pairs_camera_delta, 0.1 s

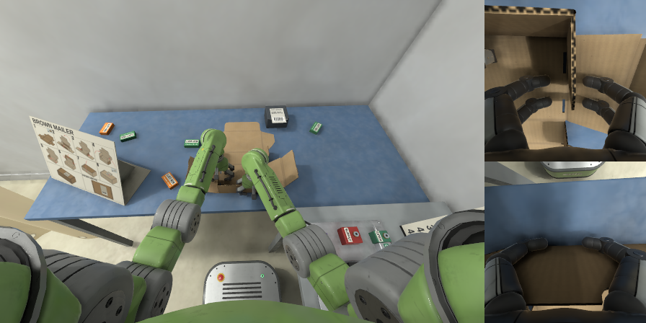R 46 135 843, 0 54 84, -100 2 -1, 46, tips 18 -31 131, 18 31 130, -18 31 130, -18 -31 130. L -106 76 868, 0 61 79, -100 2 -2, 43, tips 18 31 132, 18 -28 131, -18 -28 131, -18 35 130. Base. Head -2 56. Camera 775, 0 -56 -83

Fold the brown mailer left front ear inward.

R: position x=+1 y=+6 z=+7 rotation rx=-1.3 ry=+0.1 rz=+0.1 grip=+1 thumb thumb_x=+1 thumb_y=+1 thumb_z=+0 index index_x=+0 index_y=+1 index_z=+0 middle middle_x=+0 middle_y=+2 middle_z=+4 ring ring_x=+0 ring_y=+2 ring_z=+3 | L: position x=+0 y=-1 z=+1 rotation rx=-0.1 ry=+0.0 rz=+0.0 grip=+6 thumb thumb_x=-1 thumb_y=+2 thumb_z=+1 index index_x=+0 index_y=-3 index_z=+0 middle middle_x=+0 middle_y=-4 middle_z=+0 ring ring_x=+0 ring_y=+12 ring_z=-1 | base forward=+0 left=+0 turn_left=+0.0
